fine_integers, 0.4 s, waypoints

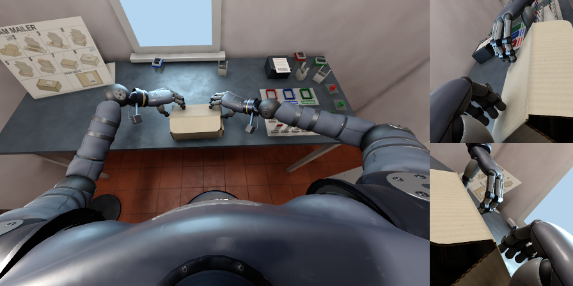R 511 -69 863, 29 43 -85, 47 71 52, 52, tips 16 15 124, 21 83 126, 4 83 125, -13 84 122, -27 86 109. L 530 114 869, 11 -27 -96, -33 90 -29, 51, tips 15 -14 124, 21 -81 125, 4 -78 125, -13 -74 122, -27 -76 109. Base. Camera 108 -7 1398, 43 -5 -90, -12 -99 0
51128,-6878,86256,8323,27554,7721,5248,1585,1528,12434,2107,8274,12569,411,8279,12520,-1266,8390,12173,-2744,8563,10891,53017,11362,86929,-5351,30030,-4508,5070,1483,-1386,12450,2078,-8126,12518,421,-7785,12522,-1251,-7354,12153,-2719,-7591,10889,0,0,0

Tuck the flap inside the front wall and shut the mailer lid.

50992,-6863,85006,8202,27748,7494,7214,1502,-600,12329,2108,8041,12485,413,8281,12492,-1272,8421,12170,-2800,8571,10875,51569,13128,92497,-7261,29155,-5306,5508,1496,-1245,12449,2109,-8146,12514,421,-8185,12522,-1251,-8154,12153,-2718,-8391,10889,2,0,-4
